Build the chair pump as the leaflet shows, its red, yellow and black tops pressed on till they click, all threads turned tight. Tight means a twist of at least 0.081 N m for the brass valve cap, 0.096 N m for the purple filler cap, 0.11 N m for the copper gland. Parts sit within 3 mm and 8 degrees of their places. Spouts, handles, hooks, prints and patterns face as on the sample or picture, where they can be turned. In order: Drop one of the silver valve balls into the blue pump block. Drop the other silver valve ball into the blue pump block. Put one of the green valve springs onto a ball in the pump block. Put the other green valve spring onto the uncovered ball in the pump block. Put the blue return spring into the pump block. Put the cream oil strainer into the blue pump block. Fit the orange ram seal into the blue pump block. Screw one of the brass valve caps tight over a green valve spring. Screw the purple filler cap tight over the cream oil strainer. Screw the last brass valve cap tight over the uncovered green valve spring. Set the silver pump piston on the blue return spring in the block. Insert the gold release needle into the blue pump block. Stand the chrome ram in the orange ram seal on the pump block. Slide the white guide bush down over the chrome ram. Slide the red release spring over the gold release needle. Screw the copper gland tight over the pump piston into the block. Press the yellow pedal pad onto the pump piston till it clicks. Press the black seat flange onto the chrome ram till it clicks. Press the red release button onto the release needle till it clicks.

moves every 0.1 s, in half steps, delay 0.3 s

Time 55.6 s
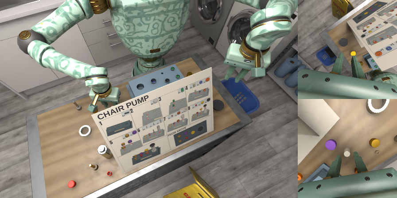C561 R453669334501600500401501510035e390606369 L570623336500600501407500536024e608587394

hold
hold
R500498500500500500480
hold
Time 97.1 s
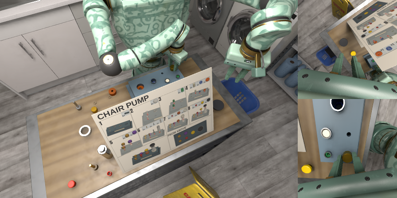C561 R526666386501600500441500581027e461622356 L570624336500600501407500536024e608588394

R498500502500618500500
R498500502500616502500e506464496
R498500502500616502500
R498500502500616500500
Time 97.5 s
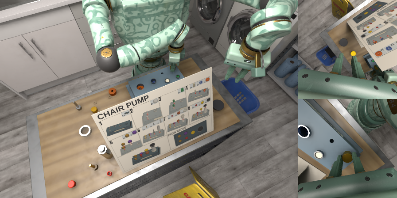C561 R526666386501600500524500597027e461613354 L570624336500600501407500536024e608588394

R498500502500614500500
R498500502500616500500
R498500502500614500500
R498500502500616500500
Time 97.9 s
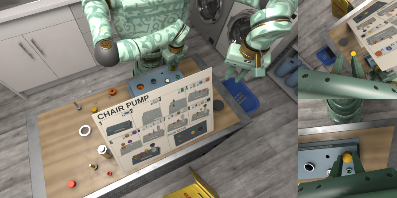C561 R526666387500600500591500542027e462605353 L571624336500600501407500536024e608588394

R498500502500618500500e506464504
R498500502500616500500
R498500502500616500500
R498500502500614500500
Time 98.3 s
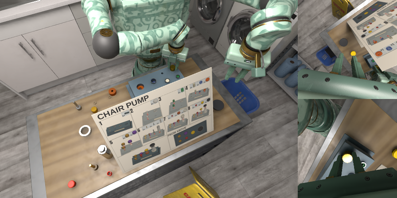C561 R526666387500600500585500447027e464593354 L571624336500600501407500536024e608588394

R498500502500614500500
R498500502500614500500
R498500502500614500500
R498500502500614500500
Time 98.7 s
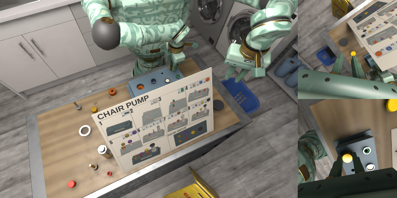C561 R526666387500600501523501403027e466586355 L570624336500600501407500536024e608588394

R498500502500614500500
R498500502500616500500
R498500502500616500500
R498498502500614500500
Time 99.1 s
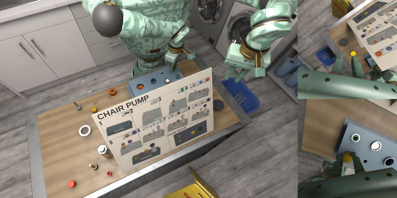C561 R526666387500600501439501420027e469577358 L570624336500600501407500536024e608588394

R498498502500614500500
R498498502500588500500
R498498502500542500500
hold
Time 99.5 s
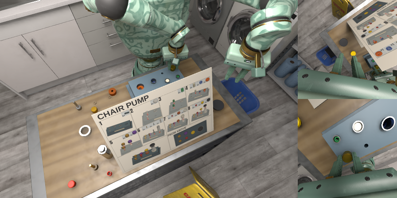C561 R526666387500600500400500497027e473567364 L571624336500600501407500536024e608588394

hold
R498498502500500500510
hold
hold
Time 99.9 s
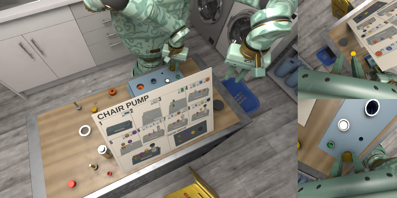C561 R526666387500600500404500527027e475562368 L571624336500600501407500536024e608588394

hold
R500500500500490500500
R500500500500450500500
R500500502500410500500
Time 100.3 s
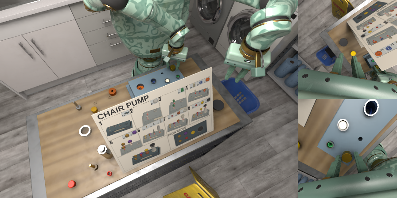C561 R526666387500600500404500527037e475562368 L570623336500600501407500536024e608587394

R500500500500392500500
R500500500500388500500
R500500502500388500500
R500498502498390500500
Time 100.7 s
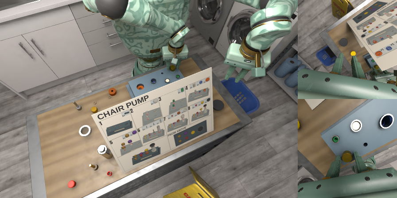C561 R526666387500600501402500480037e473567365 L570624336500600501407500536024e608588394

R500498502498390500500
R500500500500386500500
R500500500500388500500
R498500500500390500500
